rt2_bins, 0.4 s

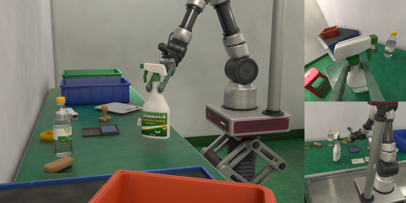R 496 266 1074, 50 73 -47, 82 -57 -1, 27. Camera 745 1422 1269, -20 -96 -20, -98 20 0

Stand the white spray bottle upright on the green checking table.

0 168 99 116 121 131 99 254
